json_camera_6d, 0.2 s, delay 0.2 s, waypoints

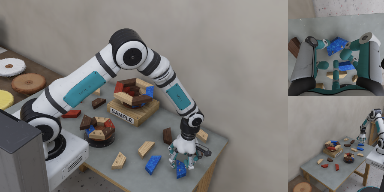R 161 280 1350, -9 82 57, -100 -9 -2, 61, tips 0 -39 146, 26 -8 108, 23 31 147, -23 31 146, -25 -9 108. Base. Camera 1048, 8 -81 -58
{"arm": {"position": [0.161, 0.280, 1.350], "rotation": [-0.034, 0.572, -0.820, -0.995, -0.092, -0.023], "gripper": 0.061, "thumb": [0.000, -0.039, 0.146], "index": [0.026, -0.008, 0.108], "middle": [0.023, 0.031, 0.147], "ring": [-0.023, 0.031, 0.146], "little": [-0.025, -0.009, 0.108]}, "base": [0.000, 0.000, 0.000]}

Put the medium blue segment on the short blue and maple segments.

{"arm": {"position": [0.159, 0.297, 1.363], "rotation": [-0.029, 0.573, -0.819, -0.996, -0.087, -0.026], "gripper": 0.062, "thumb": [0.000, -0.039, 0.146], "index": [0.026, -0.008, 0.109], "middle": [0.023, 0.031, 0.147], "ring": [-0.022, 0.032, 0.147], "little": [-0.026, -0.009, 0.109]}, "base": [0.000, 0.000, 0.000]}
